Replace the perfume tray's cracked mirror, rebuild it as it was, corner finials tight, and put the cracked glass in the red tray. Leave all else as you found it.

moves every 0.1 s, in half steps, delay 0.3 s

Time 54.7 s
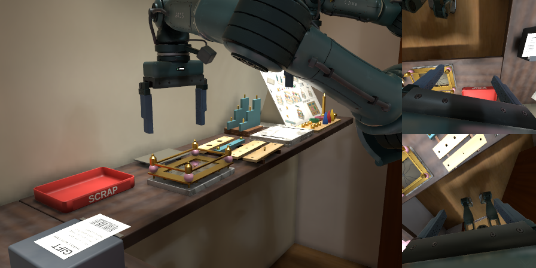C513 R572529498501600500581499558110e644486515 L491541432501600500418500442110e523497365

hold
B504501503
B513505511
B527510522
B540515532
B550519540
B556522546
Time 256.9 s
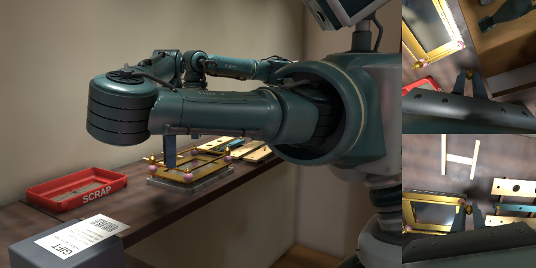C513 R499566514500600500513500599016e563523551 L489564451500600499543499410017e475520378

R497504492500482500500 L512512515e498492514
L505504506
R500502500500498500500
L500500500500500500500
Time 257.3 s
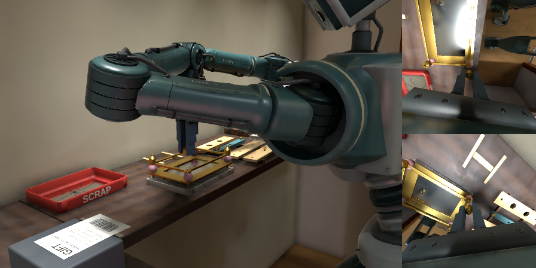C513 R497564511500600500482500598016e561522549 L495563459500600500570500429017e473516388

hold
hold
R500514500 L500514500
R500528498 L498528500
R500534498 L498534500
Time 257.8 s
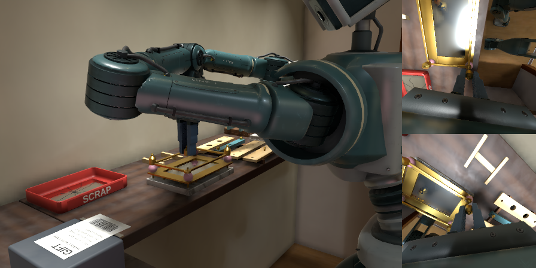C513 R497564511500600500481500598016e561522549 L495563459500600500570500429017e473516388

R500530498 L500530500
R500522500 L500524500
R500516500 L500516500
R500508500 L500508500
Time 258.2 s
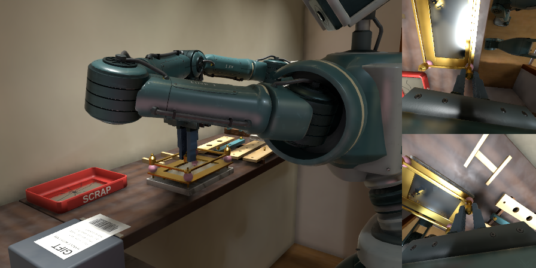C513 R497569510500600500481500598016e561525549 L495568459500600500570500429017e472518388

hold
hold
R500500500 L500500500
R500504500 L500504500
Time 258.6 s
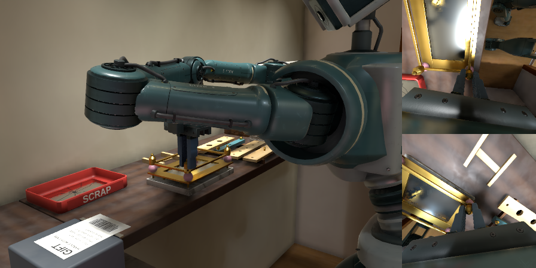C513 R497572510500600500481501598016e561526550 L495571459500600500570500429017e472519388

R500508500502506500500 L500506500500506500500
R500508500502540500500 L500506500500538500500
R500504500500576500500 L500504500500574500500
R500504500500596500500 L500504500500596500500
R500504500500598500500 L500504500500600500500
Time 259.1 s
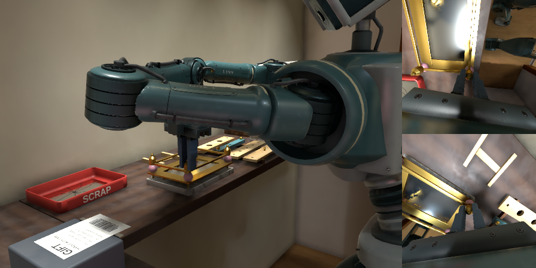C513 R497573510500600500485500599016e561526550 L495571459500600500568500426017e472520388

R500504500500598500500 L500502500500600500500
R500504498500598500500 L500502500500600500500
R500502498500600500500 L500502500500600502500
R500502498500598500500 L500502500500598502500
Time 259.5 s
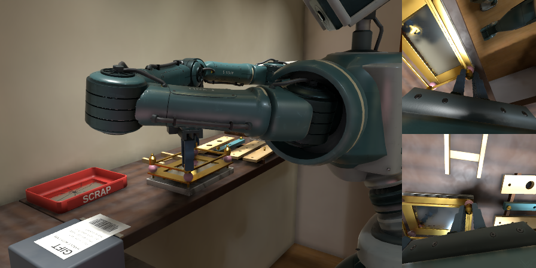C513 R497573511500600500549500587016e561526550 L495572459500600500508500400017e472522388

R500502500500598500500 L500502502498598500500
R500502500500600500500 L500502500498600500500
R500502500500600500500 L500502500500598500500
R500502498500598500500 L500502500500598500500
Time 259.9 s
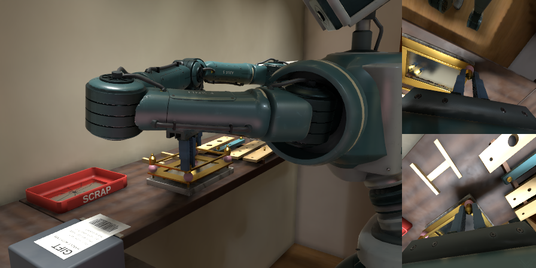C513 R498573511500600500594500534016e562526550 L495572459500600500441500419017e472524388

R500502498500598500500 L500502500500600502500
R500502500500598500500 L500502500500600502500
R498504500500600500500 L500502500500598502500
R498504500500600500500 L500502500498598502500
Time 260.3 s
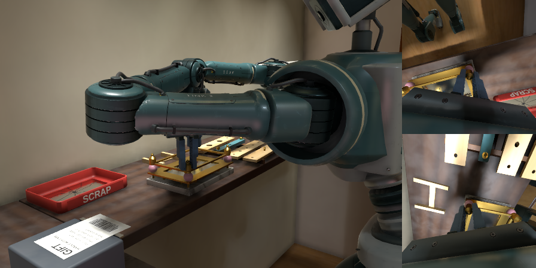C513 R498573511500600500594500465016e562525550 L495572459500600500403500477017e471526388

R498504500500598500500 L500502500498598500500
R500502500500598502500 L500502500500600500500
R500502500500600502500 L500502500500600500500
R498502500500600500500 L500502500500598500500
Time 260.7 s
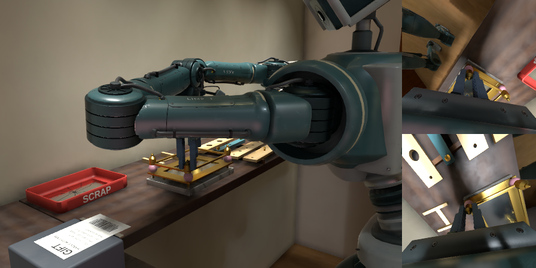C513 R498573511500600500548500412016e562525550 L495572459500600500411500545017e471528389

R498502502500598500500 L500502500500598500500
R498502502500598500500 L500502500498598502500
R500502502500600500500 L500502500498600502500
R500502502500600500500 L500502500500600500500
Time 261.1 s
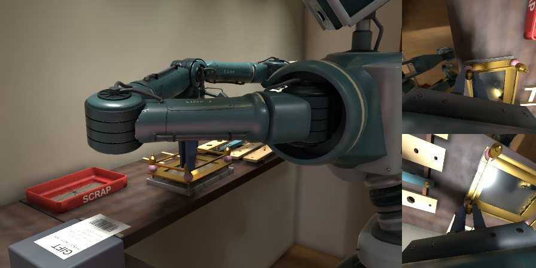C513 R498573510500600500480500402016e562524550 L495572459501600500462500592017e471529389

R500502502500598500500 L500502500500598500500
R500502502500600500500 L500502500498598500500
R500502502500600500500 L500502500498600502500
R500502502500600500500 L500502500500600502500
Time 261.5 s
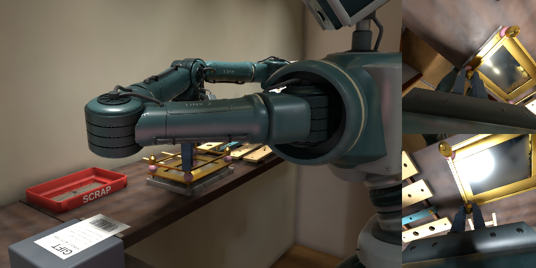C513 R498573510500600500421500438016e562524550 L495572459500600500531500595017e471531389

R500504502500600500500 L500502500500600500500
R500502502500598500500 L500502500500598500500
R502502502498586500500 L500502500500586500500
R502502502498552500500 L500502500500552500500
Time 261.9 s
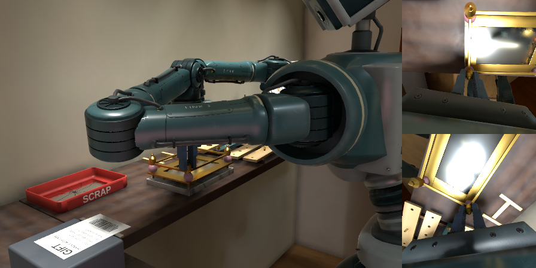C513 R498573510500600500400500505016e562523550 L495572459500600500586500552017e471533390

R502502502500520500500
hold
hold
R502500502502484498510 L500500500498484502510
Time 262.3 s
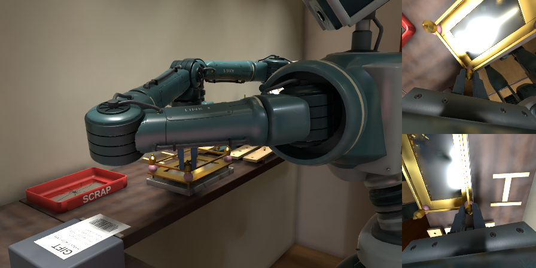C513 R498573510500600499414500551016e562523550 L495572459500600500600500505017e471534390

R502498504502464498500 L500500500498464502500
R502498502502432498500 L500500500500434500500
R500498500500406500500 L500500500502408500500e499492494
R500500498500392500500 L498500500502394500500
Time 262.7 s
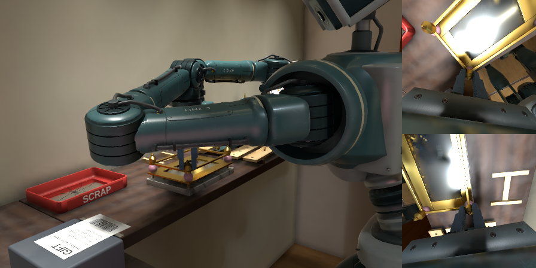C513 R498573510501600500411500546021e562523550 L495572459499600499599501512026e471533390

R500500502500392500500 L498498500502390500500
R500498500500392500500 L500498500500392500500
R500500500498392500500 L500500500500392500500
R500500500498392500500 L500502500500392500500e500492498
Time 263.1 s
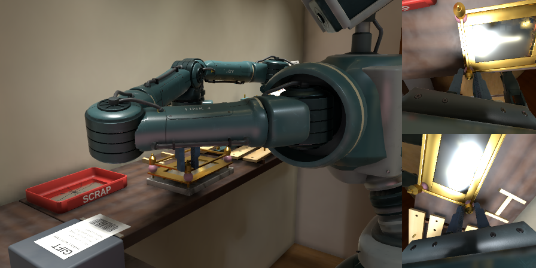C513 R498573511501600500402501482026e562524550 L495572459499600500572501570027e471532390

R500502502500392500500 L500500500502392500500
R500500500500392500500 L500500500502392500500
R500502500500392500500 L500502500502392500500
R500500500500392500500 L500500500500392500500
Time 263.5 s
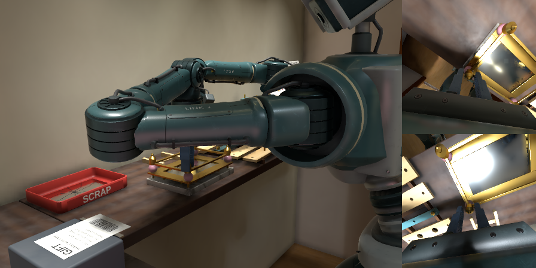C513 R498573511501600500443500418026e562524550 L495572459499600499502501600027e471531390

R500500500500392500500e500502500 L500500500500392500500e500490498
R500500500500392500500 L500500500502392500500
R500500500500390500500 L500500500502390500500
R500500500500392498500 L500500500502392498500
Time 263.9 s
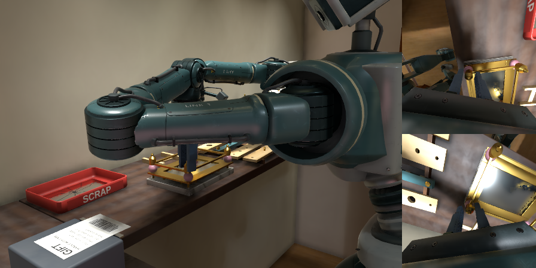C513 R498573511501600501516500401026e562525550 L495572459499600499432500573027e471530390

R500500500498390498500 L500500500500390498500
R500500500498392500500 L500500500500392500500e500490498
R500500500500392500500 L500500500500392500500
R500500500500392500500 L500500500502390500500
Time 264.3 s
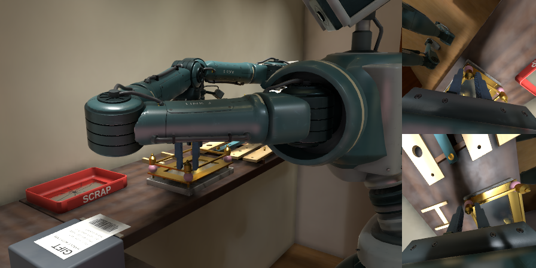C513 R498573511501600501581500442026e561526550 L495572459500600500400500503027e471530389

R500500500500392500500 L500500500502392500500
R500500500500392500500 L500500500502392500500
R500500500500390500500 L502500500500392500500e500492500
R500500500500392498500 L500500500500392500500
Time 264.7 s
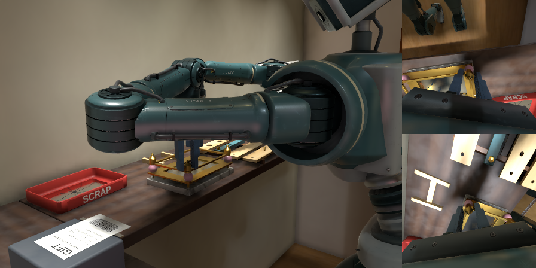C513 R498573511501600500599499515026e562526550 L495572459500600500427499432027e471528389

R500500500500392498500 L500500500502392500500
R500500500498392500500 L500500500502392500500
R500500498498392500500 L500500500502392500500e502490500
R500500500500392500500 L500500500502390500500
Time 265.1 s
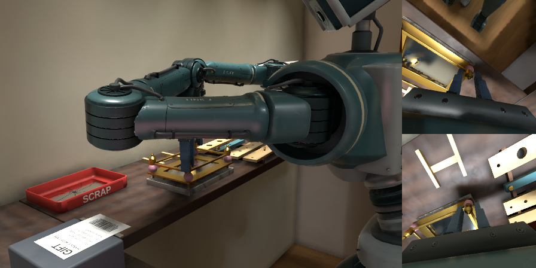C513 R498573511501600501560499580026e561526550 L495572459499600499495499400027e471527389

R500500500500402500483 L500500500502402500483
R500500500500450500500 L500500500500450500500
R500500500500508500500 L500500500500508500500
R500500500500560500500 L500500500500562500500
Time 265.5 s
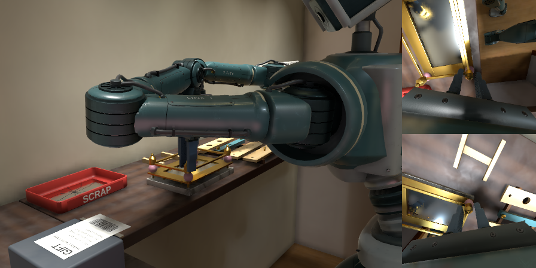C513 R498573511500600500487500599026e562527550 L495572459499600500566500425027e471526388

R500500500500592500500 L500500500500592500500
R500500502502608500500 L500500500498606500500
R500500502502610500500 L500500500498610500500e500498504
R500500502502608500500 L500500500498608500500
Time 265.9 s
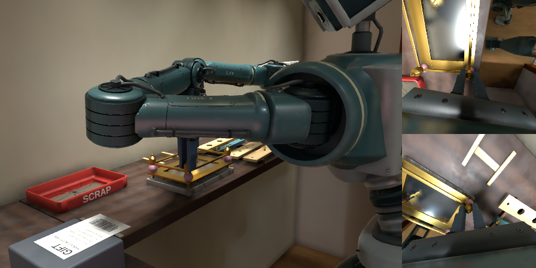C513 R498573510500600500500500600016e562527550 L495572459500600500555500417017e471527389

R500500502500608500500 L500500500498608500500
R500500502502610500500 L500500500498610500500
R500500502502610500500 L500500500498610500500
R500500504502610500500 L500500500498608500500
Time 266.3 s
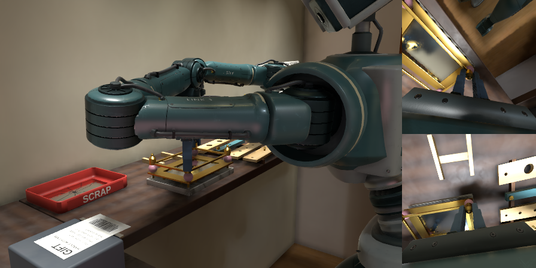C513 R498573510500600500570500571016e561527550 L495572459500600500482500402017e471528389

R500500504500608500500 L500500500498608502500e500498504
R502500504500608500500 L500500500498608502500
R502500504502608500500 L500500500498608502500
R502500504502610500500 L500498500498610500500
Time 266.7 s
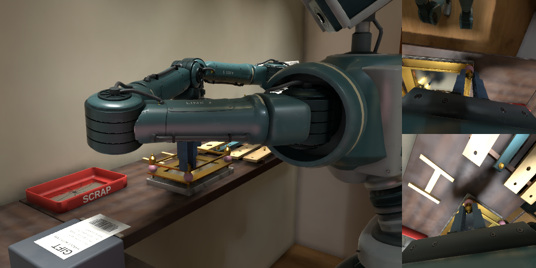C513 R498573510500600500600500501016e561526550 L495572459500600500418500443017e471529389

R502500504502610500500 L500498500498610500500
R502500504502608500500 L500498500498608502500e498502500
R502500502502610498500 L500498500500610502500
R504500502502610498500 L500498500500608502500
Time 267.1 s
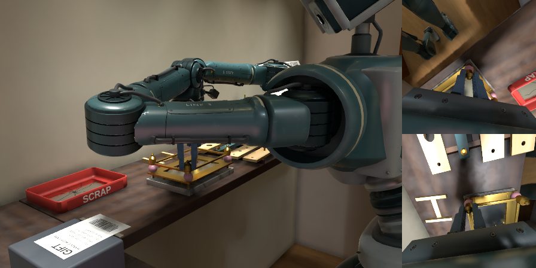C513 R498573510500600500572500431016e562526550 L495572459500600500401500517017e471530389

R502500502502608500500 L500498500498608502500
R504500502502608500500 L500498500498610502500
R504500502502608500500 L500498500498608500500e498498498
R504500500500608500500 L500498500500608500500
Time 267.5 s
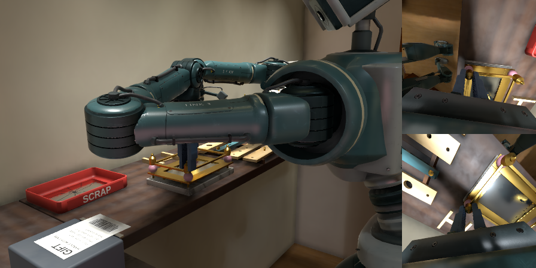C513 R498573510501600500502500400016e562525550 L495572459500600500442500581017e471531390

R502500500500608500500 L500498500500608500500
R502500500500608498500 L500498500500608500500
R502500500500608498500 L500498500498608500500
R502500500500610500500 L500498500498610502500
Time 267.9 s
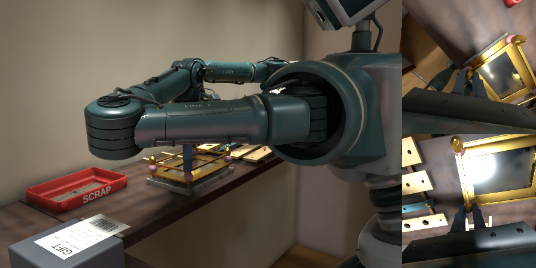C513 R498573511500600500432500427016e562524550 L495572459500600500516500599017e471532390

R502500500502608500500 L500498500500610502500e500502498
R502500500502610500500 L500498500500610500500
R502500500500602500500 L500498500498600500500
R500500500500566500500 L500498500498566500500
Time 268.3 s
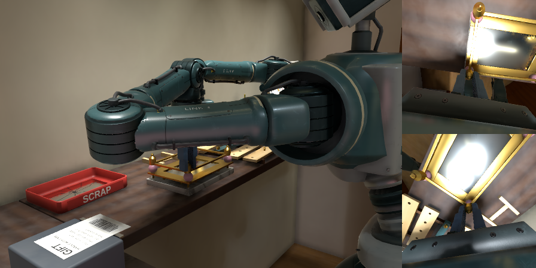C513 R498573511500600500400500496016e562523550 L495572459499600500581501559017e471533390

R500500500500526500500
hold
hold
hold
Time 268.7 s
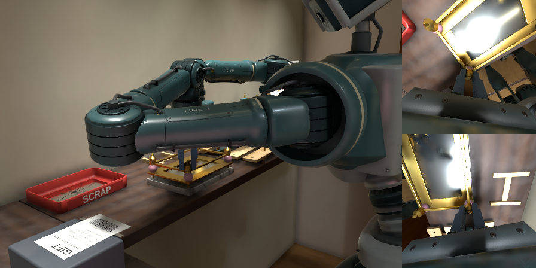C513 R498573511501600500414500551016e562523550 L495572459500600499600500505017e471534390

hold
hold
L500496500
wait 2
R500500500500484500510 L500496500500484500510
R500498500500464500500 L500496500500464500509
R500500500500434500500 L500500500500434500500e500490496
R500500500500410500500 L500502500500410500500
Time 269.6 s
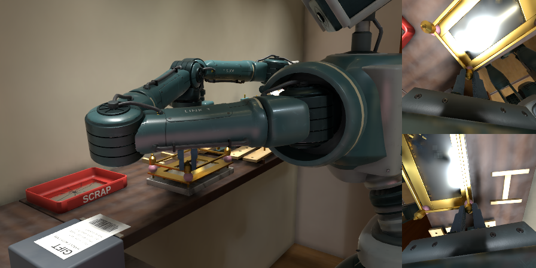C513 R498573511501600500414500551016e562523550 L495572459500600499600500506018e471534390

R500500500500396500500 L500500500502396500500
R500500500500390500500 L500500500500392500500
R500500500500390498500 L500500500500390500500
R500500500500392498500 L500500500500392500500
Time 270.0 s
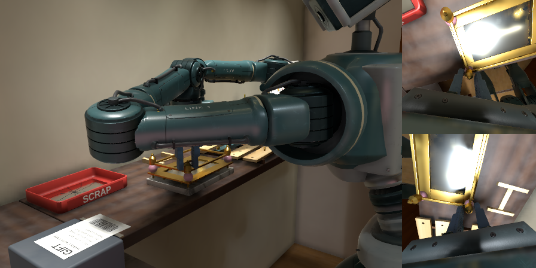C513 R498573511500600500400500502026e562523550 L495571459500600500584500554026e471532390

R500500500500390500500 L500500498502390500500e502492498
R500500500498390500500 L500500498502390500500
R500500500498392500500 L500500500500392500500
R500500500500392500500 L500500502500392500500e498492502
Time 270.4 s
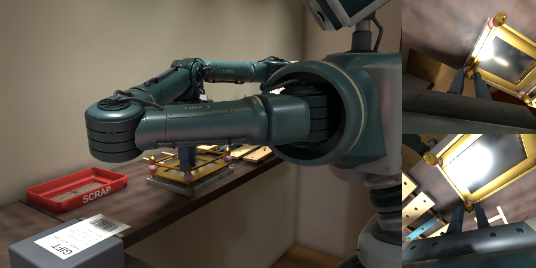C513 R498573511501600500428501431026e562524550 L495571459500600500521500598026e471532390

R500500500500392500500 L500500502500392500500
R500500500500390500500 L500500500502390500500
R500502500500392500500 L500500500502392500500
R500500500500392500500e500500500 L500500500502392500500e502492496
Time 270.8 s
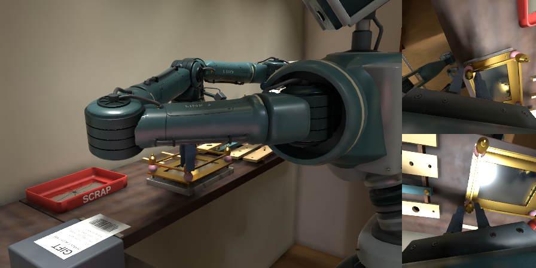C513 R498573511501600500497500400026e562525550 L495571459499600499447500585026e471530390

R500500500498392500500 L500500500500392498500
R500500500498392500500 L500500500500392498500
R500500500500390500500 L500500500502390500500
R500500500500392500500 L502500500502392500500
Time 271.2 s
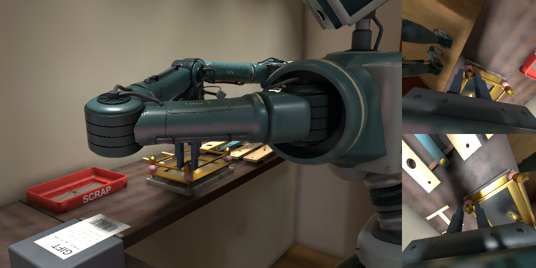C513 R498573511500600501568500427026e562525550 L495572459499600500403499523026e471529389

R500500500500392500500 L500500500502392500500e502488500
R500500500500390500500 L500500500500390500500
R500500500500392500500 L500498500500392500500
R500500500500392498500 L500500500502392498500
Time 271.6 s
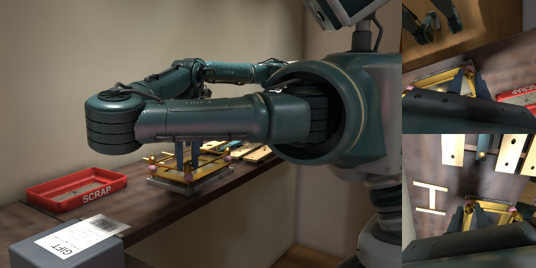C513 R498573511500600500600500495026e562526550 L495572459500600500415500448026e471528389

R500500500500392498500 L500500500502392500500
R500498500500390500500 L500500498502390500500
R500498500500390500500 L500500500500392500500e500492498
R500500500500392500500 L500500500500392500500
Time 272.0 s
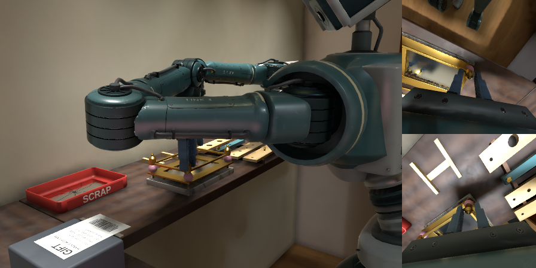C513 R498573511501600500574499567026e561526550 L495572459500600500476500403026e471528389

R500502500500392500500 L500500500502390500500
R500500500498400500483 L500500500502400500483
R500500500500448500500 L500500500502450500500
R500500500500508500500 L500500500500508500500e502492500
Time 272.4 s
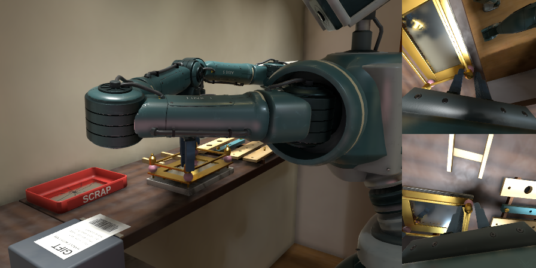C513 R498573511501600500506500600026e561527550 L495571459499600499551500414026e471526389

R500502500500562500500 L500500500500560500500
R500500500500592500500 L500500500498592500500
R500500500500606500500 L500500500498606500500
R500500502500608500500 L500500500498608500500
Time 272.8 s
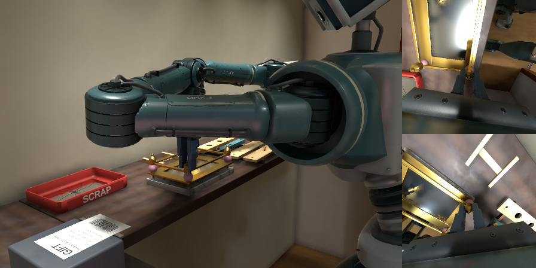C513 R498573510500600500483500599016e562527550 L495571459499600500569500427017e471526388

R500500502500610500500 L500500500498610500500
R500500502502610500500 L500500500498610500500e498504500
R500500502502610500500 L500500500498608500500
R500500502500608500500 L500500500498608500500
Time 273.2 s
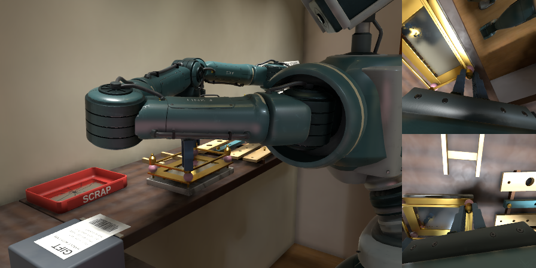C513 R498573510500600500555500584016e562527550 L495571459500600500501500400017e471528389

R500500502500608500500 L500500500498608500500
R500500502500610500500 L500500500498608502500e500500504
R500500502502610500500 L500500498498608502500
R502500502502610500500 L500500498498610502500
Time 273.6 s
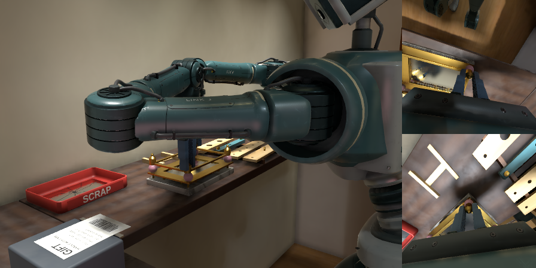C513 R498573510500600500598500521016e562525550 L495572459500600500430500428017e471529389

R502500502500608500500 L500500498498610502500
R502500502500608500500 L500500498498610502500
R502500502502608500500 L500500500498608502500e498502502
R502500502502610498500 L500500498498608502500
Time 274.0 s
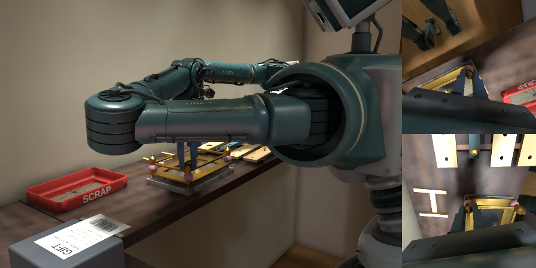C513 R498573510500600500584500446016e562526550 L495572459500600500400500498017e471530389

R502500502500610500500 L500500498498608502500
R502500502500610500500 L500500498498610502500
R502500502500608500500 L500500500498610502500
R502500502500610498500 L500500500500610502500e498498500
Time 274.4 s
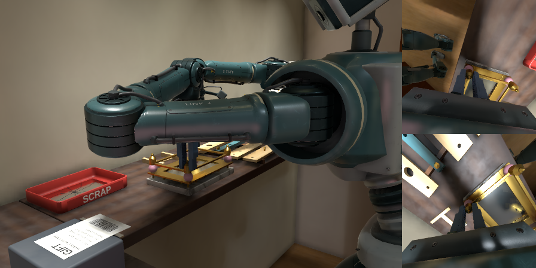C513 R498573510500600500522500402016e562525550 L495572459500600500427500568017e471531389

R502500502500610498500 L500500500500610502500
R502500500502608498500 L500500500500608500500
R502500500502610500500 L500500500498610500500
R502500500500608500500 L500498500498608500500
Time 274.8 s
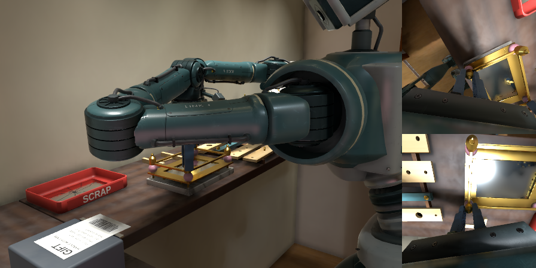C513 R498573510500600500447500415016e562524550 L495572459500600500496500600017e471531390

R502500500500608500500 L500498500500608502500
R502500500500608500500 L500498500500608502500
R502500500500608500500 L500498500498608500500e498498498
R500500500500602500500 L500498500498602500500
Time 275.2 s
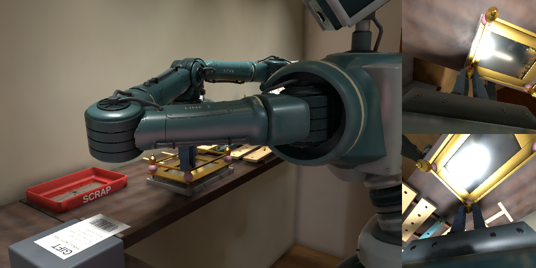C513 R498573511500600500403500477016e562523550 L495572459500600500568500574017e471533390

R500500500500566500500 L500498500500566500500
R500500500500526500500 L500498500500526502500
hold
hold
